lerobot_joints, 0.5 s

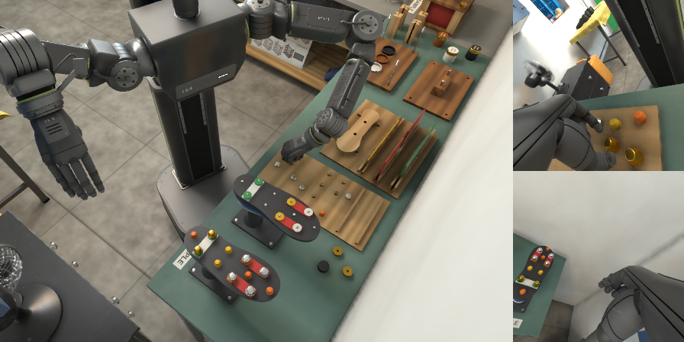R joints 6 122 25 100 -65 76 -158, 434 -367 476, 0 0 -100, 100 0 0, 81, tips 13 -10 103, 18 89 104, 3 90 105, -11 90 102, -24 88 86. L joints 87 58 -115 114 117 -51 -79, 360 164 37, -1 0 -100, 43 90 0, 18, tips 13 -18 105, 13 -60 106, 5 -37 62, -8 -34 56, -18 -33 50. Torso joints 662. Base. Camera 891 -315 1015, -47 30 -83, 52 85 2
{"right_j1.pos": 5.7, "right_j2.pos": 122.1, "right_j3.pos": 24.6, "right_j4.pos": 100.2, "right_j5.pos": -64.5, "right_j6.pos": 75.6, "right_j7.pos": -157.7, "right_grip.pos": 100, "right_thumb_x.pos": 12.5, "right_thumb_y.pos": -10.4, "right_thumb_z.pos": 103.3, "right_index_x.pos": 17.8, "right_index_y.pos": 89.0, "right_index_z.pos": 104.3, "right_middle_x.pos": 3.3, "right_middle_y.pos": 89.6, "right_middle_z.pos": 105.3, "right_ring_x.pos": -10.6, "right_ring_y.pos": 89.9, "right_ring_z.pos": 102.2, "right_little_x.pos": -23.7, "right_little_y.pos": 87.8, "right_little_z.pos": 85.8, "left_j1.pos": 86.7, "left_j2.pos": 58.2, "left_j3.pos": -114.7, "left_j4.pos": 113.9, "left_j5.pos": 116.9, "left_j6.pos": -51.2, "left_j7.pos": -78.8, "left_grip.pos": 22, "left_thumb_x.pos": 12.5, "left_thumb_y.pos": -18.1, "left_thumb_z.pos": 104.5, "left_index_x.pos": 13.1, "left_index_y.pos": -60.2, "left_index_z.pos": 105.8, "left_middle_x.pos": 5.1, "left_middle_y.pos": -36.6, "left_middle_z.pos": 62.3, "left_ring_x.pos": -8.1, "left_ring_y.pos": -34.0, "left_ring_z.pos": 55.7, "left_little_x.pos": -18.0, "left_little_y.pos": -32.7, "left_little_z.pos": 50.5, "t1.pos": 662.4, "forward.pos": 0.0, "left.pos": 0.0, "turn_left.pos": 0.0}

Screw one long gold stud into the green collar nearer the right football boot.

{"right_j1.pos": 5.7, "right_j2.pos": 122.1, "right_j3.pos": 24.6, "right_j4.pos": 100.2, "right_j5.pos": -64.5, "right_j6.pos": 75.6, "right_j7.pos": -157.7, "right_grip.pos": 100, "right_thumb_x.pos": 12.5, "right_thumb_y.pos": -10.3, "right_thumb_z.pos": 103.3, "right_index_x.pos": 17.8, "right_index_y.pos": 89.0, "right_index_z.pos": 104.3, "right_middle_x.pos": 3.3, "right_middle_y.pos": 89.6, "right_middle_z.pos": 105.3, "right_ring_x.pos": -10.6, "right_ring_y.pos": 89.9, "right_ring_z.pos": 102.2, "right_little_x.pos": -23.7, "right_little_y.pos": 87.8, "right_little_z.pos": 85.8, "left_j1.pos": 84.4, "left_j2.pos": 57.4, "left_j3.pos": -114.9, "left_j4.pos": 112.4, "left_j5.pos": 116.2, "left_j6.pos": -49.8, "left_j7.pos": -80.0, "left_grip.pos": 22, "left_thumb_x.pos": 12.6, "left_thumb_y.pos": -17.7, "left_thumb_z.pos": 104.4, "left_index_x.pos": 13.1, "left_index_y.pos": -60.0, "left_index_z.pos": 105.8, "left_middle_x.pos": 5.1, "left_middle_y.pos": -36.7, "left_middle_z.pos": 61.8, "left_ring_x.pos": -8.0, "left_ring_y.pos": -33.3, "left_ring_z.pos": 55.1, "left_little_x.pos": -17.8, "left_little_y.pos": -32.7, "left_little_z.pos": 50.5, "t1.pos": 662.4, "forward.pos": -0.2, "left.pos": 0.2, "turn_left.pos": 0.0}
